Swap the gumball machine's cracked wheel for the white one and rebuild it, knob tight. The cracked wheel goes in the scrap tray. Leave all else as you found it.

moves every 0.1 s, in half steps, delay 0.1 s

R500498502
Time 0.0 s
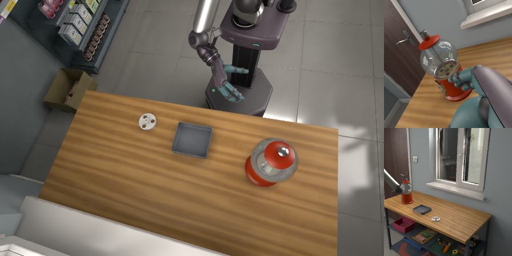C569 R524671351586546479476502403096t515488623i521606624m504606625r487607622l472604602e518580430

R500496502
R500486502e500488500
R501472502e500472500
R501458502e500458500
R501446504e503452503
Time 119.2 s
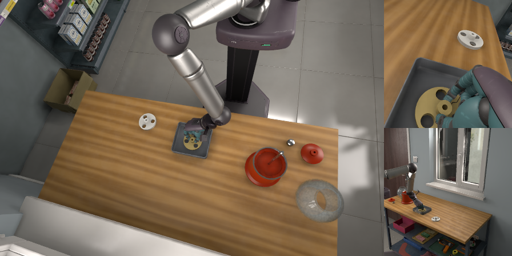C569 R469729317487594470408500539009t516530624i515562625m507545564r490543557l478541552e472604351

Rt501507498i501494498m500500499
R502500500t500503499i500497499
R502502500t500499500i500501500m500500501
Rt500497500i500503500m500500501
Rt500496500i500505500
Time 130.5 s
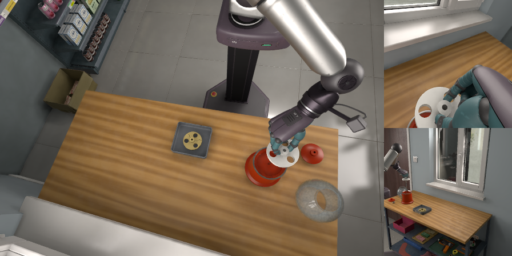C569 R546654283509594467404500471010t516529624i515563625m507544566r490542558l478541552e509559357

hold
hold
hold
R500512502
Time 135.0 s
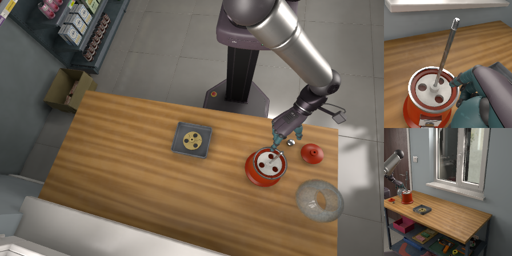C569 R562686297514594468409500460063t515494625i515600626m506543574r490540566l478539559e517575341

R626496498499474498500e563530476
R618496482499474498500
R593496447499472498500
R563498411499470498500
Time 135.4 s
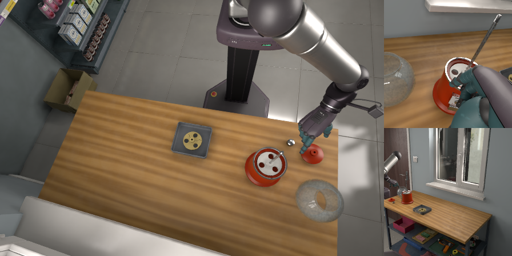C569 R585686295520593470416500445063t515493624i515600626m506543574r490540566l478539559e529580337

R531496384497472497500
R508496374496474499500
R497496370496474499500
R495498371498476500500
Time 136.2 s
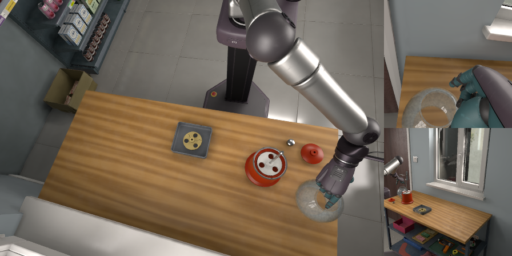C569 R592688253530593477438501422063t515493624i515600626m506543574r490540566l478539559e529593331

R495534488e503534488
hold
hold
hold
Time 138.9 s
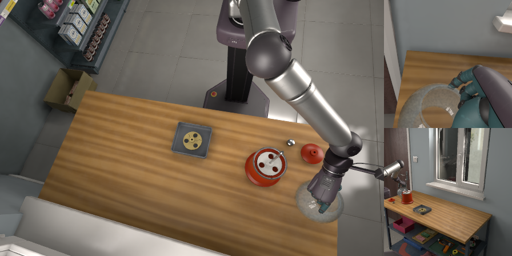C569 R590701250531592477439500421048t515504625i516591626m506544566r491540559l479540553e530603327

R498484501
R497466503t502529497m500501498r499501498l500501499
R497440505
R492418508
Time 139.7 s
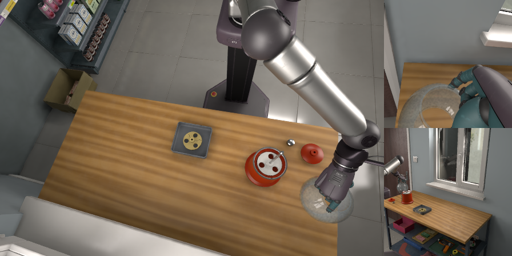C569 R588680252530592475436500423049t515504625i516591626m506545563r490543556l478542551e526591331

R478382521500518500500e484442531
R476384521500518500500
R476384521500518500500
R476384523500518500500
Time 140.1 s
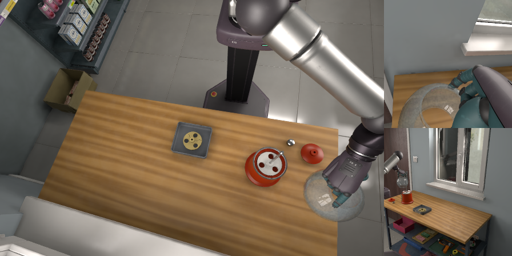C569 R584659255527592472427500431049t515504625i516591626m506545563r490543556l478542551e523579338

R476382523500518500500
R474384522501518502500
R474382522500518500500t503529497
R471384526500518500500
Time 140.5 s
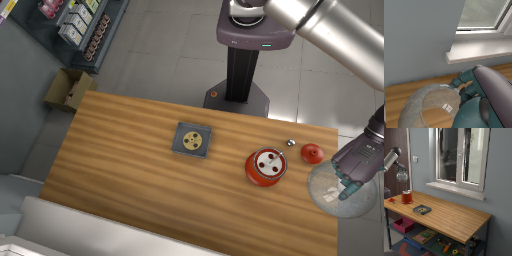C569 R580638258523592469420500440049t515504625i516591626m506545563r490543556l478542551e522569345

R466386529500520500500
R459392533500520500500
R453406540500520500500
R443424546500520500500
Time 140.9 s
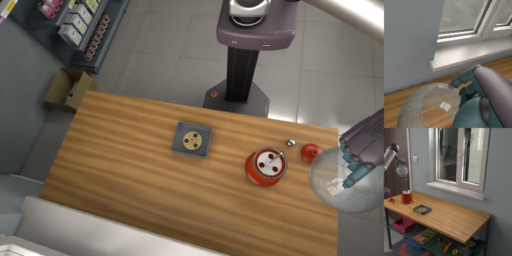C569 R573618263519592466413500450049t516504625i515591626m506545563r490543556l478542551e521560353

R436446550500520500500
R431466553500518502500
R428482557500516502500
R430494557500516500500
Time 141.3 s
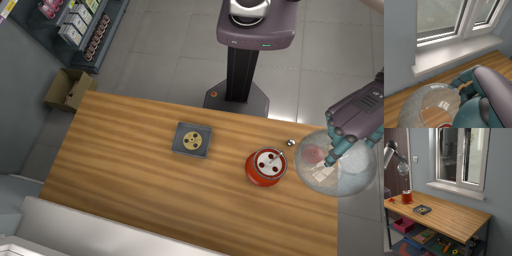C569 R562609272515592464408500461049t516504625i515591626m506545563r490543556l478542551e517552364

R436512552502516500500
R443532546502514500500
R454560536500510500500
R464580528e479504501
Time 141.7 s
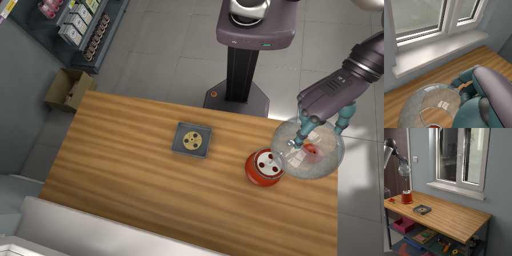C569 R550613280511592463405500470049t516504625i515591626m506545563r490543556l478542551e513547374

R477592519
R487598511
R492600506
R497600505
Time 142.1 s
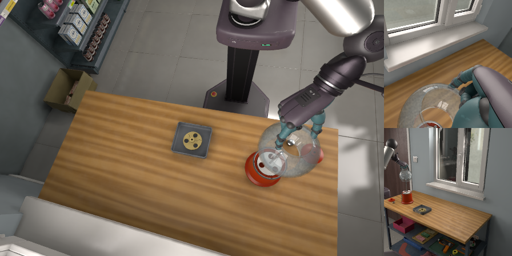C569 R546630283511592463404500472049t516504625i515591626m506545563r490543556l478542551e510549372

R499598506
R499596504
R497596503
R497592503
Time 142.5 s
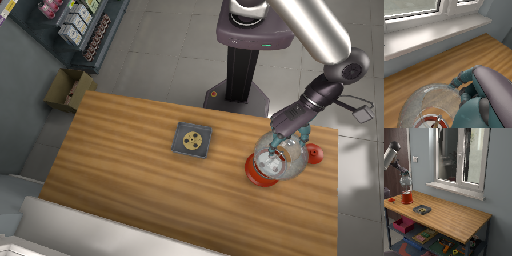C569 R547649283511592463404500471049t516504625i515591626m506545563r490543556l478542551e509555362

R497576503
R499556504
R499532504
hold
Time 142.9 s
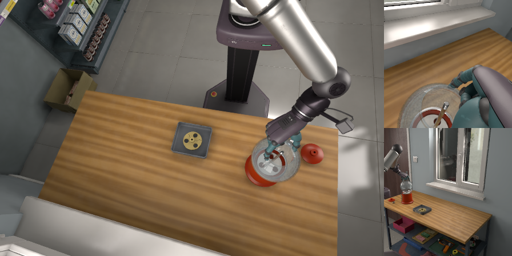C569 R546663283511592463404500471049t516504625i515591626m506545563r490543556l478542551e510562354

hold
hold
hold
R499502504
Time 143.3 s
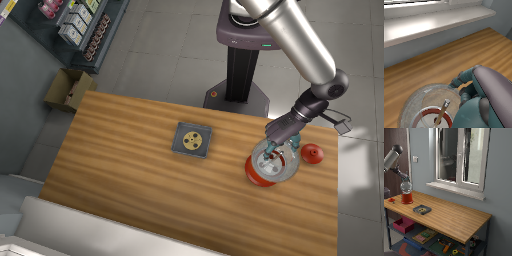C569 R546664283511592463404500472049t516504625i515591626m506545563r490543556l478542551e511563353

R499506504
R499510504
R497510503
R497508503
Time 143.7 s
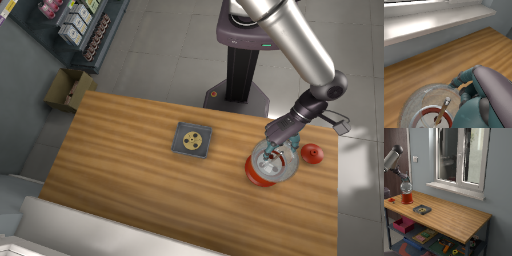C569 R546666283511592463404500472049t516504625i515591626m506545563r490543556l478542551e511563352

R500508502
R500510502
R500510502
R497506503
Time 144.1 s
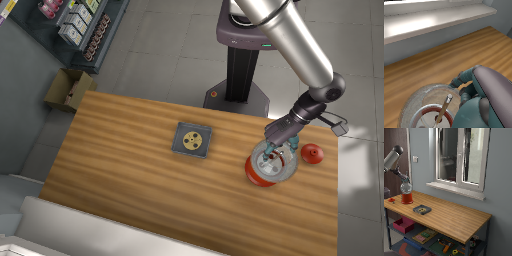C569 R547668283511592463404500471049t516504625i515591626m506545563r490543556l478542551e511565351

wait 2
R497500503t501515500i500485500
Rt499500500i499500500
Rt500498500i500502500
Rt500496500i500504501
Rt499489500i500509499m500499503r500499502l500499501
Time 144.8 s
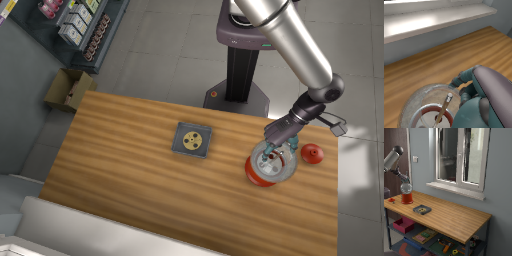C569 R546668283511592463404500471052t516502625i515593626m506545563r490543556l478542551e511565351

Rt499489499i500509498m500499506r500496504l500500503
Rt500494499i500503499m500500506r500499505l500499504
Rt500499500m500500506r500499503
R500496502m500500505r500501504l501497504
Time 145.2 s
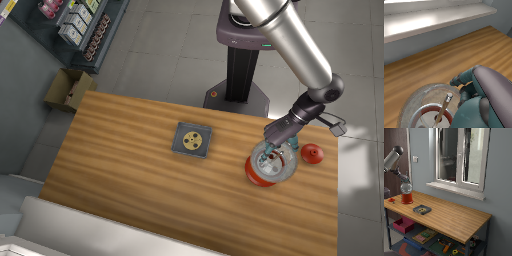C569 R546669284511592463404500472066t515491624i515601625m506544568r490541560l478541554e511565350

Rm500500504l501498503
Rr500501503l501499503
Rr500500502
R497484503m500500501e493498504
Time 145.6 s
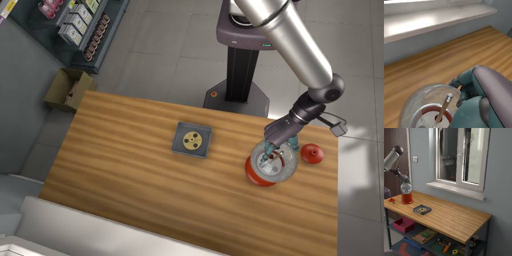C569 R546668283511592463404500472064t515491624i515598626m506544574r490542564l479539559e511565351

R497462503r500499501
R497432503r500499501
R500406502
R515404506500498500500t500513500i500492499
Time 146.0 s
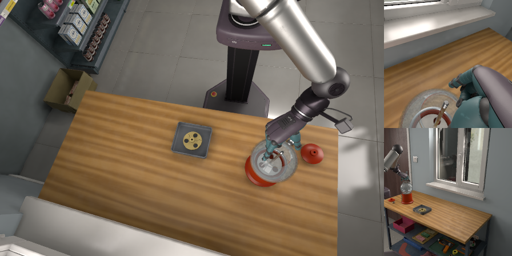C569 R546660283511592463404500472064t515492624i515598626m506544574r490541565l479539559e510562354

R544426515502494500500
R572464524502490500500t500511500i500492499
R596500530502486500500t500510500i500490500
R607526533502484500500t500512500i500488500
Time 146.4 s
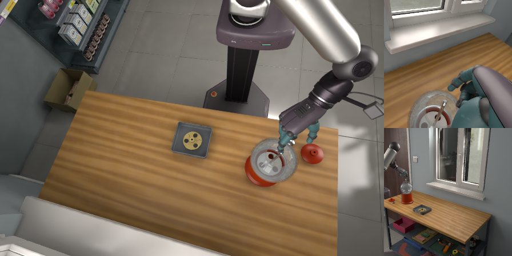C569 R555649286512592464405500468046t515505625i515589625m506544574r490540566l479539559e512556360

R609538535502484500500t500511500i500489500
R603552534502484500500t500509500i500495500
R591568531502484500500t500502500i500495500
R576584525502482500500t500502500e551558443
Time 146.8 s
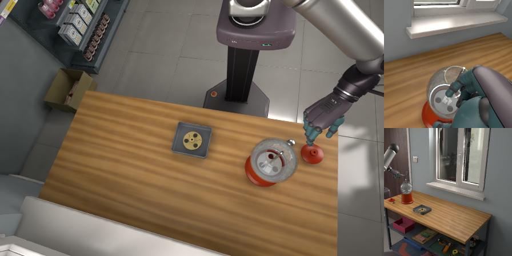C569 R575657292515593467409500458027t515518625i515576626m506544574r490540566l479539559e522561352

R559598521502482500500t500502499i500496499e545566443
R545608517502484500500t501512498i501488498m500500498r500500498l500501499
R539612516500484500500t500501500i499500500m500499500r500500501l500500501
R537614515500484500500m500500501r500500501l500500501
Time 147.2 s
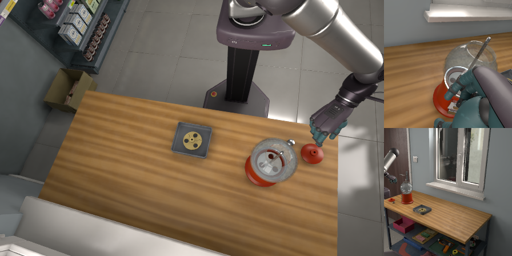C569 R587676295518594470414500449016t516525624i516567624m506544573r490540565l479539559e531572342

R535616515502484500500i499506501m500500501
R536616513502484500500
R536614513502484500500
R532610512500486500500
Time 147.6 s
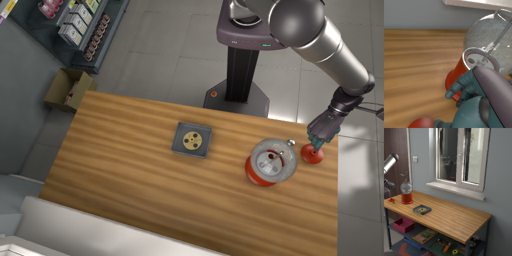C569 R594697297520594473420500440023t515520624i515573626m506543574r490540566l479539560e541586334

R524604510500488500500e537586476
R516592510
R507574506500496498500
R501550504
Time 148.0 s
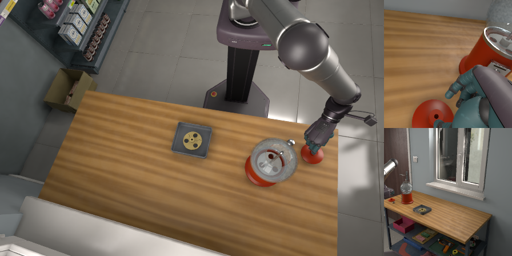C569 R598716299522594475424500435023t515520624i515573626m506543574r490540566l479539560e548601330

hold
R499506504500500500500
hold
R500498502
hold
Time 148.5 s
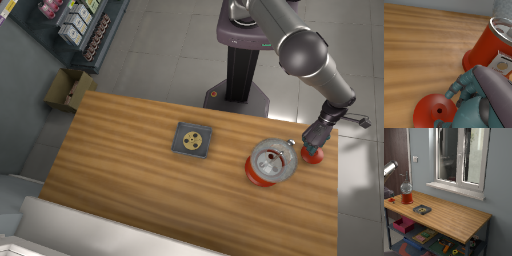C569 R599721299522594475424500435023t515520624i515573626m506543574r490540566l479539560e550606329

R500506500
R499520496
R499532496
R499534498
R498528501
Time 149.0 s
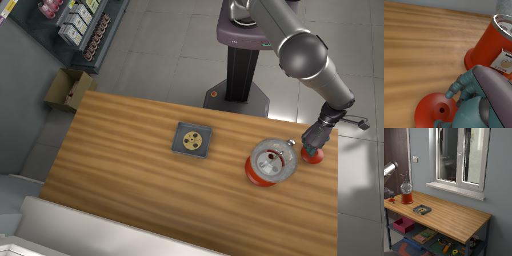C569 R599724298522594475424500435023t515520624i515573626m506543574r490540566l479539560e551609329

hold
R500504502
hold
Rt500513500i501487500
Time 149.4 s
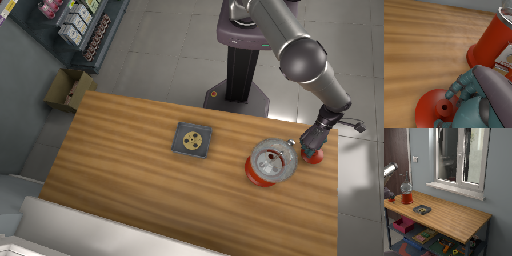C569 R599728298522594475424500435023t515520624i515573626m506543574r490540566l479539560e552612328

Rt500505499i500495499
Rt500504500i500495500
Ri500497499
Rt500507499i500492499m500500499r500500499l500500499
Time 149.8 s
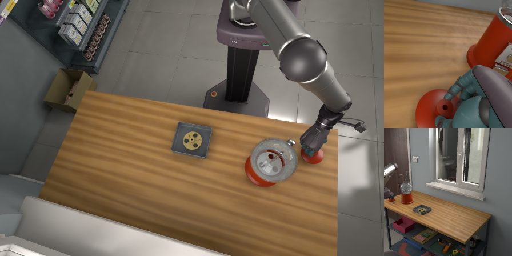C569 R599728298522594475424500435013t515526625i515566626m506543574r490540566l479539560e552612328

Rt501512497i502487497m500500497r500500497l501500497
Rt501515496i502485496m500500497
Rm500500497r500500497l501501497
Rt500510497i501490497m500500497r500500497l501500497
Rt501512497i502489497m500500497r500500497l500500498
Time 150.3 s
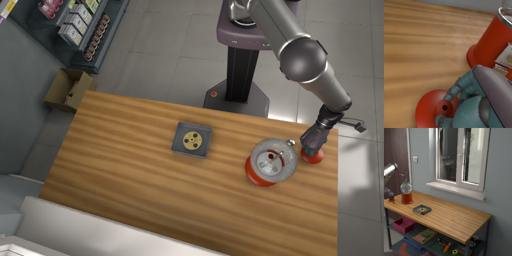C569 R599728298522594475424500435011t515528624i515564625m506543571r490540563l479539557e552612328

Rt501513496i502487496m500500497r500500497l500500498
Rt501512497i501489497m500500497r500500497l500500498
Rt500507498i500493498m500500497l500501498
Rm500500497r499501498
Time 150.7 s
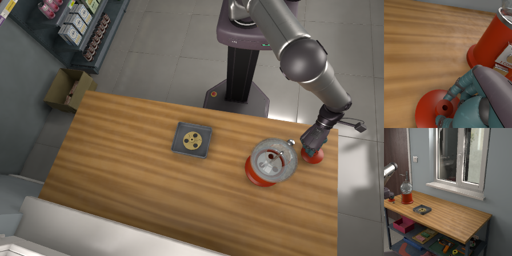C569 R599728298522594475424500435011t515528624i515564625m507544567r491540559l479539554e552612328

R500492502t501509498i501492498m500501498l500501499
R500478502t501508499i501494499r500502499l500501499
R498454501l500501500
R496430501i501493498m500500501r500501500
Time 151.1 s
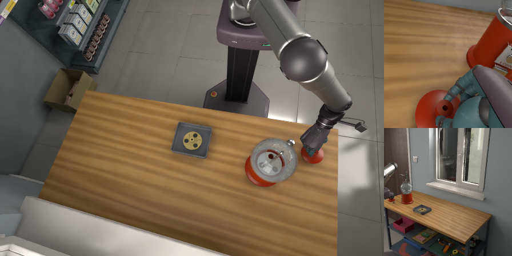C569 R599727298522594475424500435012t515528624i515564626m507544564r490541557l478541552e552611329

R488406499500504500500i501492497
R480392497500510500500t501509498i501490497
R472384495500518500500t501511497i501489497m500501499r500501499l500500499
R463384493500522500500t502512497i502488497e456424520
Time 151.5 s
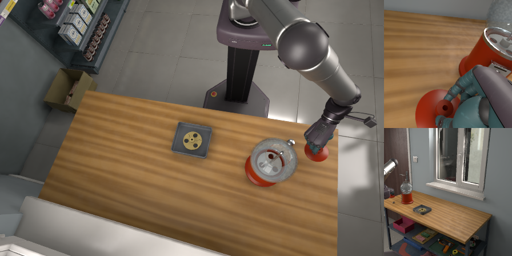C569 R597712298521594474423500436012t515528625i515564625m507544565r490542557l478541552e547599330

R459384492500524500500t502513496i502487496m500500498
R455384491500526500500t502515496i503485496m500500499
R457384491500526500500i502485496
R457384489500526500500t501514496l500501500
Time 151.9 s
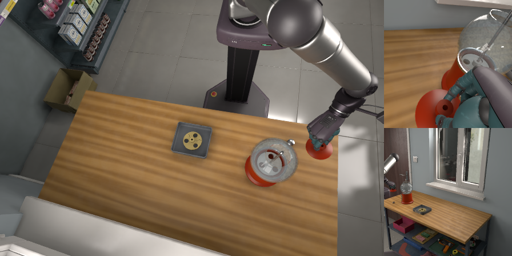C569 R590691296517594471414500449011t515528624i515564625m507545563r490543556l478541551e539584335

R457386489500526500500
R457386489500526500500
R457386491500526500500
R455386491500526500500e467452541
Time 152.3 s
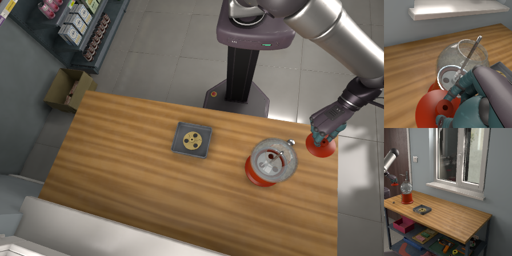C569 R582670293513594469407500464011t515528624i515564626m507545563r490543556l478542551e531571342

R446392487500526502500
R430404483500528502500
R415424479500528500500
R399446475500528500500
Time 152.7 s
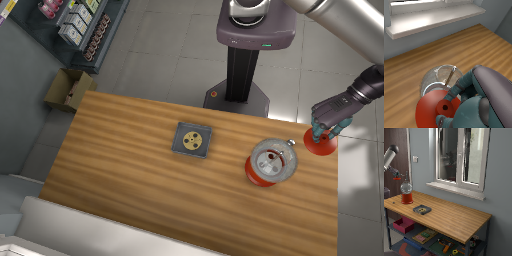C569 R572650290507594467402500480011t515528624i515564626m507545563r490543556l478542551e525562350

R394468472500526500500
R396486472500526500500
R415506479500520500500
R445526489500512502500
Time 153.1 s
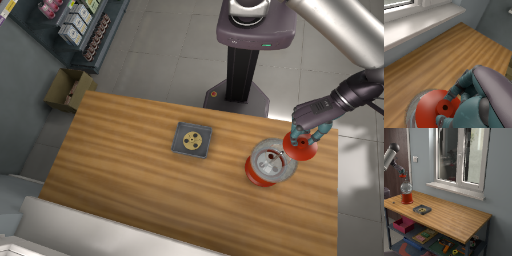C569 R554643285501594467400500497011t515528624i515564626m507545563r490543556l478542551e517559355

R474530496
R492520500
hold
hold
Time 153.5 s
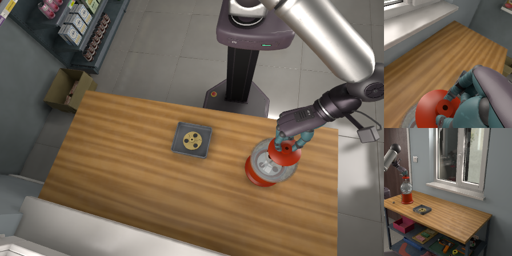C569 R547648283499594467400499502011t515528624i515564626m507545563r490543556l478542551e515561354

hold
R499498504
R499502504
R499506504
R499510504
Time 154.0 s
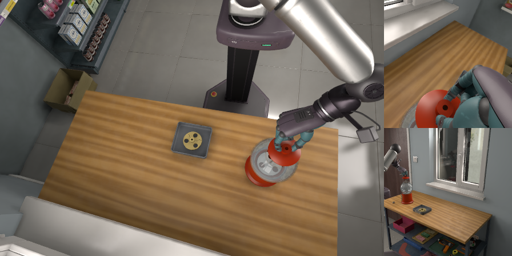C569 R547648283499594467400499502011t515528624i515564626m507545563r490543556l478542551e515561354

R499510504
R499510504
R497510503
R497510503
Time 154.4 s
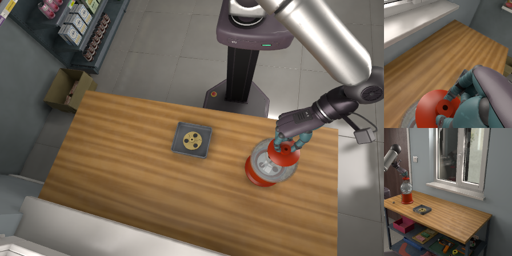C569 R547651283499594467400499502011t515528624i515564626m507545563r490543556l478542551e515562353

R497510503
hold
hold
hold
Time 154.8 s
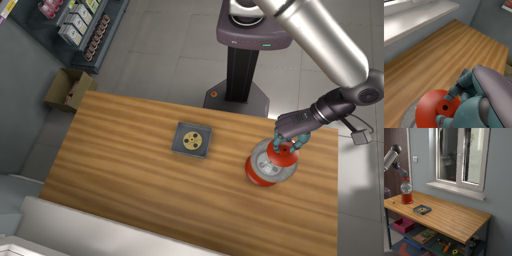C569 R547652283499594467400499502011t515528624i515564626m507545563r490543556l478542551e516563352

R500508502
R498518501
R498526501500498498500
R498528501500494498500
R497524503498484500500
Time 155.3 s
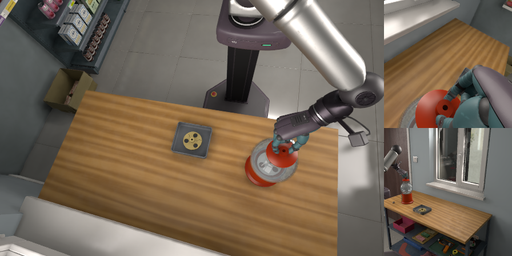C569 R547655283499594467400500502011t515528624i515564626m507545563r490543556l478542551e516564350

R497516503498472500500
R497508503500462500500
R495504503500458500500e469490519
R496504501500456500500
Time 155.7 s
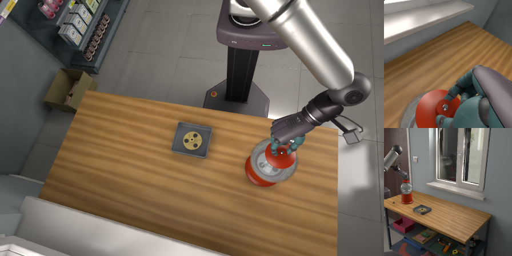C569 R547659283504594467401500487011t515528624i515564626m507545563r490543556l478542551e513563351

R496504501498458500500
R498504501500464500500
R497504503500472500500
hold
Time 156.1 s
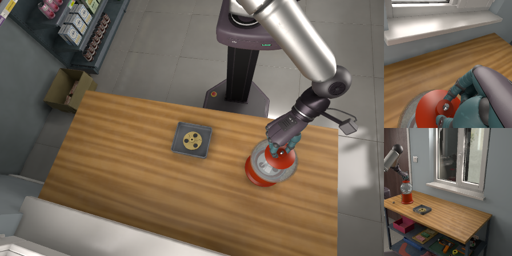C569 R546661283513594469408500462011t515528624i515564626m507545563r490543556l478542551e508561355

hold
hold
Rt502511498i502489497
Rt501504499i501496499
Rt500499500i500501500
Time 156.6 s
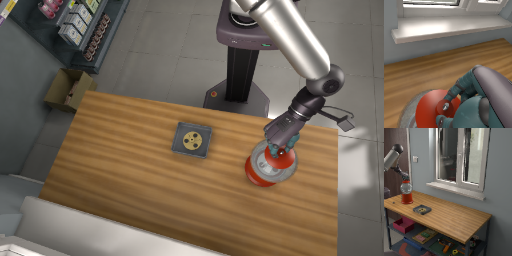C569 R546661283515594470411500455011t515528624i515564626m507545563r490543556l478542551e506561356

Rt500497500i500503500
Rt500495500i500505500
Rt500489500i500511500m500499505r500498503l501498502
Rt500493500i500508500m500499506r500499503l500499503
Rt500497500m500500506r500498507l500499504
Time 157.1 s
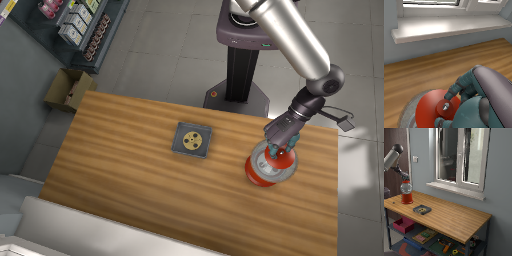C569 R546661283515594470410500455021t515522625i515571626m507545564r490542557l478542552e506561356

Rm500500506
Rr500500503
Rm499499503r500500502l501498503
Rr500500502l501498503
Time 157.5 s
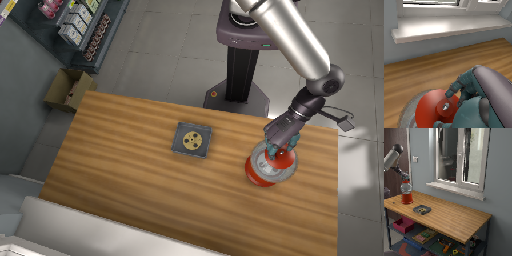C569 R546661283515594470410500455026t515518625i515576626m507544572r490541564l478541556e506561356

R500492502m500500501l501499503
R500472502
R501448504500498500500
R511430515500496500500i500499500
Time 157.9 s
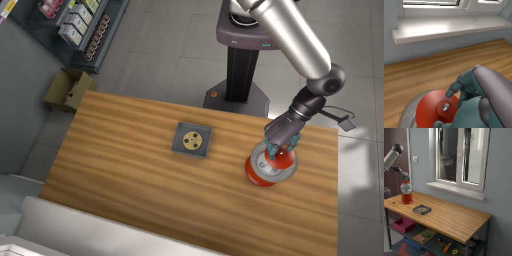C569 R547659283515594470410500455026t515519625i515576626m506544574r490541566l479539559e506560357

R526428529501492502500
R552462550505484505500
R574504566508478508500
R587536575510476509500
